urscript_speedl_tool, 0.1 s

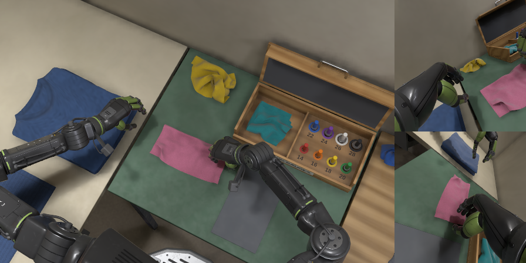R 18 1460 436, 2 100 -1, -84 2 54, 34, tips 15 22 124, 21 71 126, 4 71 125, -13 72 122, -28 74 110. L -246 1401 566, 44 88 17, -52 40 -76, 36, tips 15 -21 124, 21 -72 126, 4 -72 125, -12 -73 121, -28 -75 109. Base. Camera 2371, -4 94 35, 100 4 0

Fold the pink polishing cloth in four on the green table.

speedl(in_tool([0.008, 0.041, 0.053, 0.15, -0.02, -0.24]), a=5) # right
rq_move(163) # right
set_thumb([0.000, 0.000, 0.000]) # right
set_index([0.000, 0.000, 0.000]) # right
set_middle([0.000, 0.000, 0.000]) # right
set_ring([0.000, 0.000, 0.000]) # right
set_little([0.000, 0.000, 0.000]) # right
speedl(in_tool([0.000, 0.000, 0.000, 0.00, 0.00, 0.00]), a=5) # left
rq_move(158) # left
set_thumb([0.000, 0.000, 0.000]) # left
set_index([0.000, 0.000, 0.000]) # left
set_middle([0.000, 0.000, 0.000]) # left
set_ring([0.000, 0.000, 0.000]) # left
set_little([0.000, 0.000, 0.000]) # left
set_base([0.000, 0.000, 0.00])
